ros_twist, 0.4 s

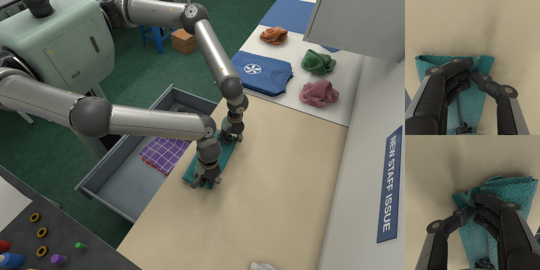R 644 -50 798, -5 2 -100, -100 1 5, 1, tips 0 -6 141, 23 10 145, 0 12 146, -23 9 144. L 642 159 799, -5 -2 -100, 100 1 -5, 0, tips 0 6 141, 23 -8 144, 0 -12 146, -23 -9 144. Base. Camera 832 -357 1592, -32 49 -81, 87 49 -4

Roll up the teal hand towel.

right_twist: {linear: {x: 0.005, y: 0.000, z: 0.000}, angular: {x: 0.00, y: 0.00, z: 0.00}}
right_gripper: {position: 0.000}
right_thumb: {thumb_x: 0.000, thumb_y: 0.010, thumb_z: -0.002}
right_index: {index_x: 0.000, index_y: -0.006, index_z: -0.001}
right_middle: {middle_x: 0.000, middle_y: -0.008, middle_z: -0.003}
right_ring: {ring_x: 0.000, ring_y: -0.009, ring_z: -0.003}
left_twist: {linear: {x: 0.005, y: 0.001, z: -0.001}, angular: {x: 0.00, y: 0.03, z: 0.00}}
left_gripper: {position: 0.000}
left_thumb: {thumb_x: 0.000, thumb_y: -0.009, thumb_z: -0.003}
left_index: {index_x: 0.000, index_y: 0.005, index_z: -0.001}
left_middle: {middle_x: 0.000, middle_y: 0.007, middle_z: -0.002}
left_ring: {ring_x: 0.000, ring_y: 0.009, ring_z: -0.002}
cmd_vel: {linear: {x: 0.000, y: 0.000}, angular: {z: 0.000}}
